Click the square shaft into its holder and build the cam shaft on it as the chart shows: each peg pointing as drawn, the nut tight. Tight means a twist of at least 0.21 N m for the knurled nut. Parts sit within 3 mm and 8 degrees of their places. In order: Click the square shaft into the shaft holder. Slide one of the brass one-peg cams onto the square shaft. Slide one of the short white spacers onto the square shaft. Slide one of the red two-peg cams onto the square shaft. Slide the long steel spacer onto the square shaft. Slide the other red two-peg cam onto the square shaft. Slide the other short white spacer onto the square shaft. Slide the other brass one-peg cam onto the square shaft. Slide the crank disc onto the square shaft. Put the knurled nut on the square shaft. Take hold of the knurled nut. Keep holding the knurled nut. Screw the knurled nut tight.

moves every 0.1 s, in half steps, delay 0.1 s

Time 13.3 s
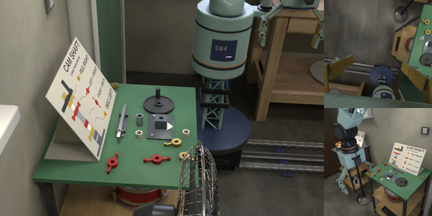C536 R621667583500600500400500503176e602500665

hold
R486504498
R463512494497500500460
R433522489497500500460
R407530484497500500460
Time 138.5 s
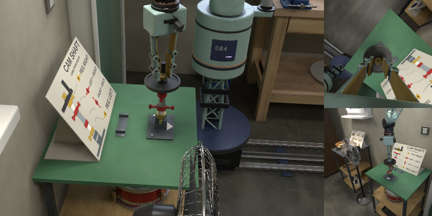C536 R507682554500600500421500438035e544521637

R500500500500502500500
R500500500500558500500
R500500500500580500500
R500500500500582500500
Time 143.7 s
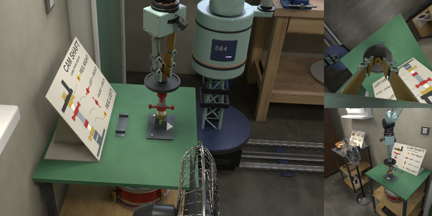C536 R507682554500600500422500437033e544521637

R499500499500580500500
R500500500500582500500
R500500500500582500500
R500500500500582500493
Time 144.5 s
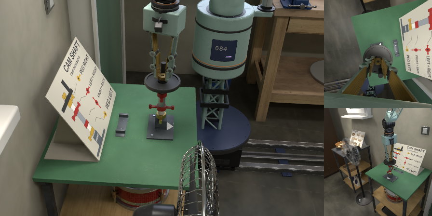C536 R507682554500600500415500552029e544521637

R500500500500576500510
R500500500500524500506
R500500500500460500500
R500500500500426500500
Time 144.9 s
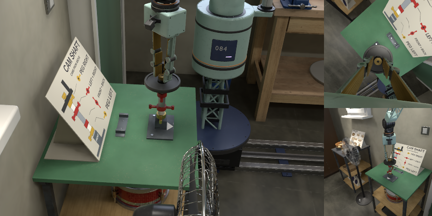C536 R507682554500600500425500566036e544521637

R500500500500418500500
R500500500500418500500
R500500500500420500500
R500500500500420500500
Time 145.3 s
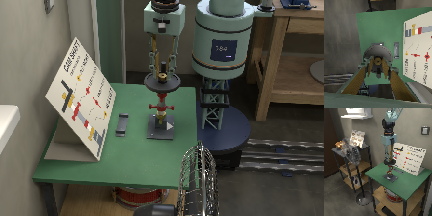C536 R507682554500600500401500510035e544521637

R500500500500420500500
R500500500500420500500
R500500500500420500500
R500500500500420500500
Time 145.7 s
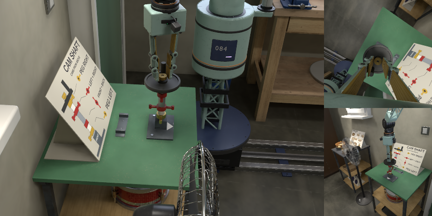C536 R507682554500600500417500444035e544521637

R501500501500440500490
R501500501500502500500
R500500500500558500500
R499500499500580500500
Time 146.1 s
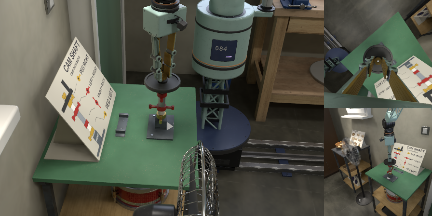C536 R507682554500600500411500453029e544521637

R500500500500582500494
R500500500500580500500
R500500500500580500500
R500500500500582500500
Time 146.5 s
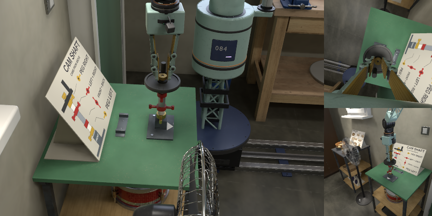C536 R507682554500600500400500506029e544521637

R500500500500580500500
R500500500500580500500
R500500500500580500500
R500500500500580500510
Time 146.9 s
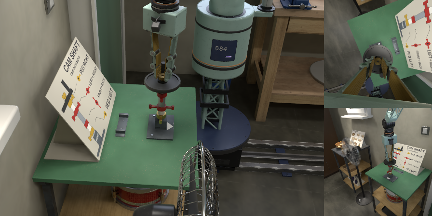C536 R507682554500600500427500568029e544521637

R500500500500538500506
R500500500500472500500
R500500500500430500500
R500500500500418500500
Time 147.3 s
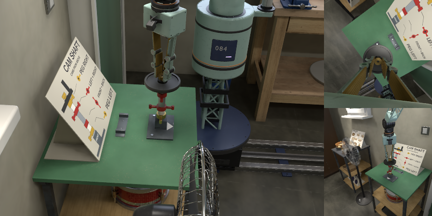C536 R507682554500600500418500557035e544521637

R500500500500418500500
R500500500500418500500
R500500500500420500500
R500500500500420500500
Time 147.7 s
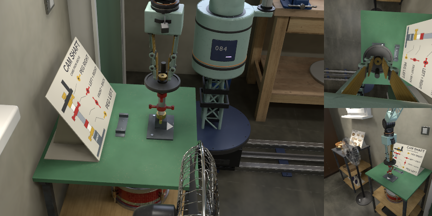C536 R507682554500600500400500498035e544521637

R500500500500420500500
R500500500500420500500
R500500500500420500500
R500500500500432500490
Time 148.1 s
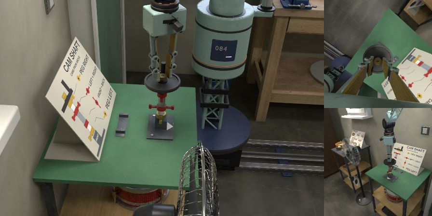C536 R507682554500600500424500435035e544521637

R500500500500488500500
R500502500500548500500
R500502500499578501500
R500500500500584500500
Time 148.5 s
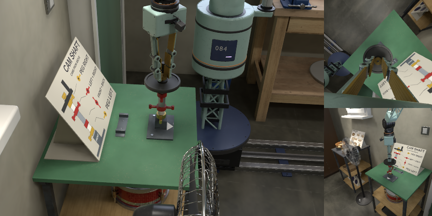C536 R507682554500600500410500457029e544521637

R500500500500582500494
R499500499500580500500
R499500499500580500500
R499500499500582500500
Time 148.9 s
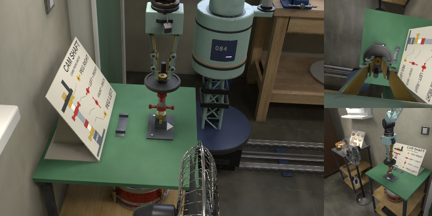C536 R507682554500600500402500518029e544521637

R500500500500580500500
R500500500500580500500
R499500499500580500500
R499500499500564500500
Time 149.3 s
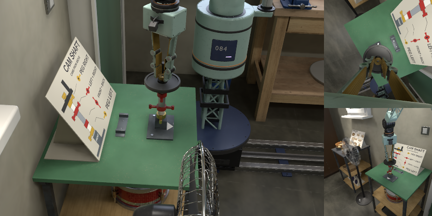C536 R507682554500600500430500571029e544521637

R499500499500532500500
hold
hold
R500500500499466501510
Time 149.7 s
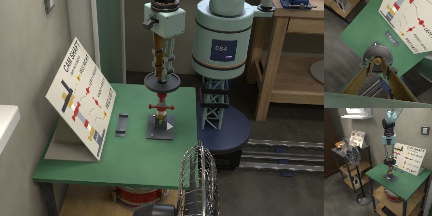C536 R507682554500600500441500581029e544521637

R500500500499432501507
R499500499500418500500
R499500499500418500500
R500500500500420500500
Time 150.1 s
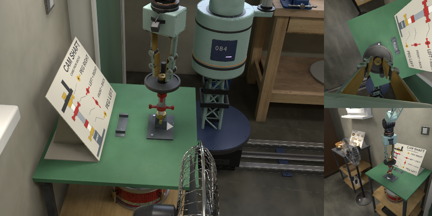C536 R507682554500600500405500530036e544521637

R501500501500420500500
R501500499500420500500
R500500500500420500500
R501500501500420500500
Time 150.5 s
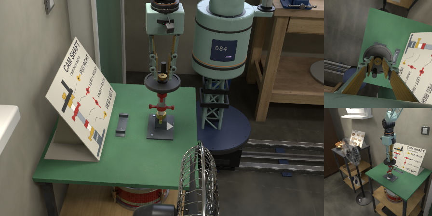C536 R507682554500600500403500477036e544521637

R501502501500420500500
R500500500500420500500
R500500500500436500484
R500500500500468500500
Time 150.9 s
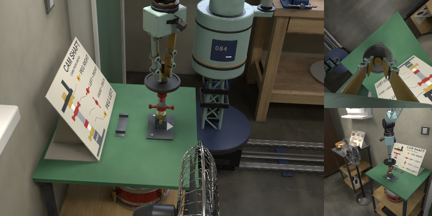C536 R507682554500600500431500428036e544521637

hold
R500500500500500500500
hold
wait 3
R500500500500534500500
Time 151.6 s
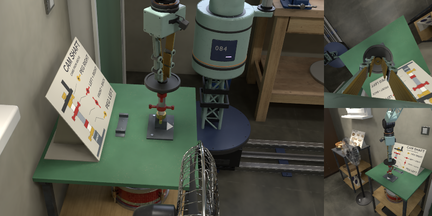C536 R507682554500600500433500425028e544521637

R500500500500570500500
R500500500500582500500
R500500500500580500500
R499500499500580500500
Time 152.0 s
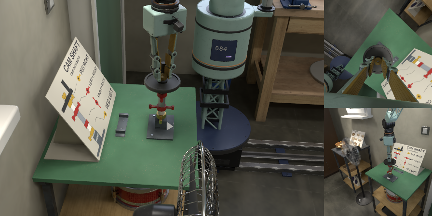C536 R507682554500600500406500466028e544521637

R499500499500580500500
R500500500500580500500
R500500500500580500500
R500500500500582500500
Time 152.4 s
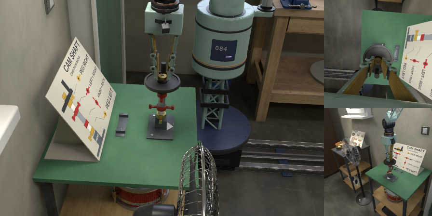C536 R507682554500600500403500526028e544521637

R500500500500582500500
R500500500500568500500
R500500500500548500500
R500500500500530500500
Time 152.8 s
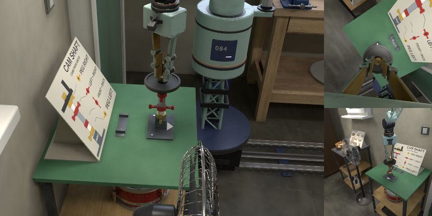C536 R507682554500600500433500574029e544521637

R500500500500518500500
R500500500500510500500
R500500500500506500500
R500500500500506500500
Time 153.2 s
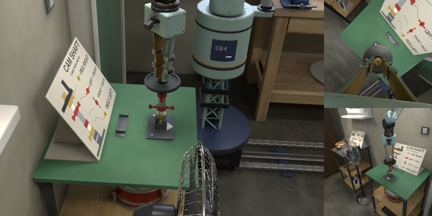C536 R507682554500600500440500580028e544521637

hold
hold
R500500500500500500510
R500500500500500500507
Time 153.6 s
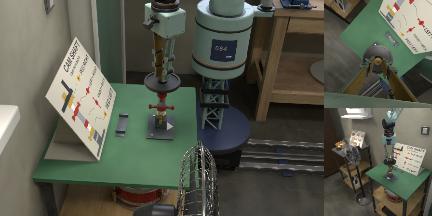C536 R507682554500600500441500581028e544521637

hold
hold
hold
hold
R500500500500466500500
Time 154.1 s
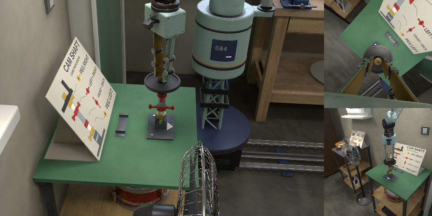C536 R507682554500600500441500581036e544521637

R500500500500432500500
R500500500500420500500
R500500500500420500500
R500500500500420500500
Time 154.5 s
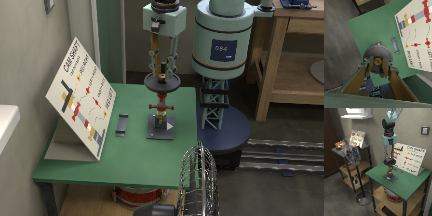C536 R507682554500600500407500537036e544521637

R500500500500420500500
R500500500500420500500
R500500500500420500500
R500500500500420500500
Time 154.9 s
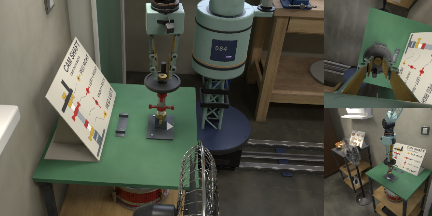C536 R507682554500600500403500477036e544521637

R500500500500420500500
R501500501500420500500
R501500501500436500484
R500500500500468500500
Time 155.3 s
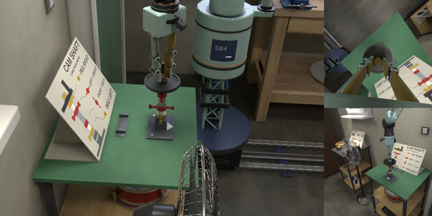C536 R507682555500600500431500428036e544521637

hold
hold
hold
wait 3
R500500500500534500500
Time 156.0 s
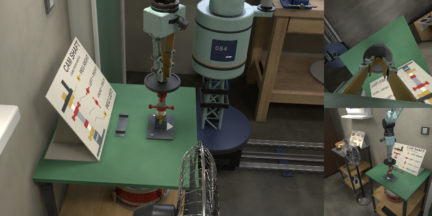C536 R507682554500600500433500425029e544521637

R500500500500570500500
R500500500500582500500
R500500500500580500500
R499500499500580500500
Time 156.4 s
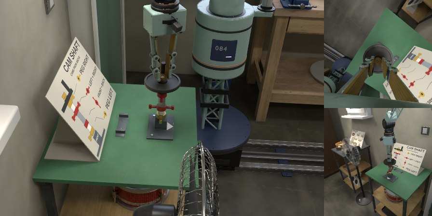C536 R507682554500600500404500472029e544521637

R499500499500582500500
R499500499500582500500
R499500501501582501500
R499500501501582501500
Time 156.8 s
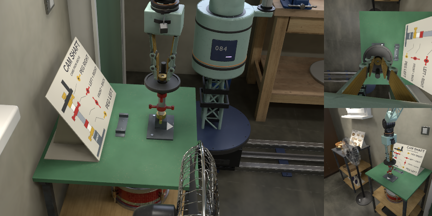C536 R507682554500600500405500533029e544521637

R500500500500566500500
R500500500500544500500
R499500501500526500500
R499500501500516500500
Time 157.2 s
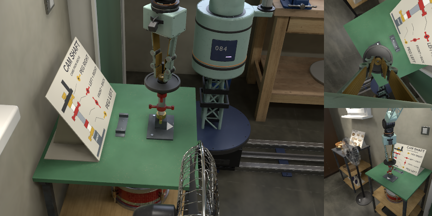C536 R507682554500600500423500564029e544521637

R499500501500510500500
R500500500500506500500
hold
hold
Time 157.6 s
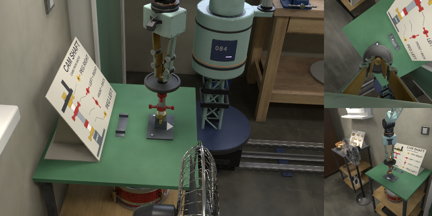C536 R507682554500600500427500568029e544521637

R499498499500500500510
R497498500500500500507
hold
R500500500
hold
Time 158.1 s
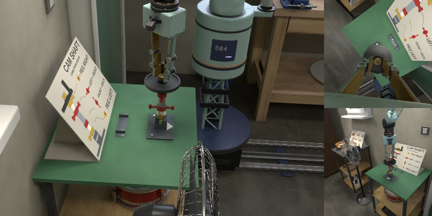C536 R507682554500600500427500568036e544521637

hold
hold
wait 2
R500476500
R500446500
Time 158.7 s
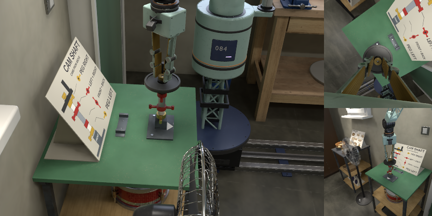C536 R507682554500600500427500568036e545521637

R501414501
R500402500
R500406500
R500420500501500499524
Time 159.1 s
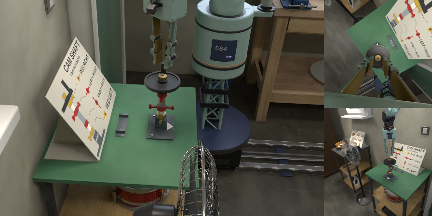C536 R507663555500600499427500568036e549513646

R500440497
R500458500
R500472500
R500486500
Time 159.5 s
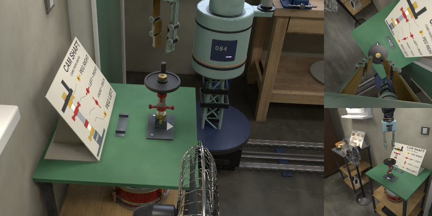C536 R507651555500600499427501568059e550511650

R499494499
hold
hold
hold
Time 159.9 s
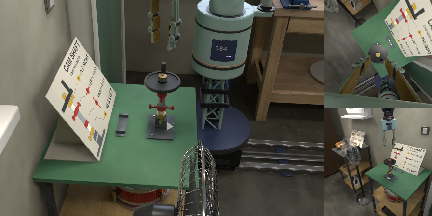C536 R507649555500600500427500568060e550511650

hold
hold
hold
hold
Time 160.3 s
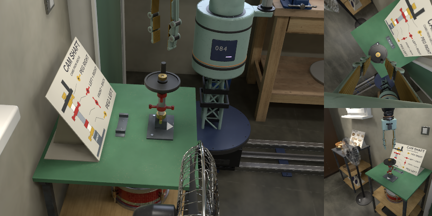C536 R507649554500600500427500568060e550511650

hold
hold
hold
hold
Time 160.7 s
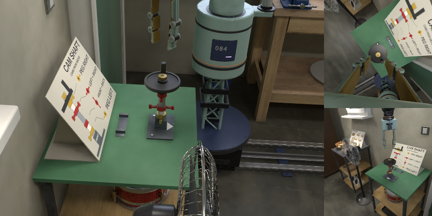C536 R507649554500600500427500568060e550511650

done
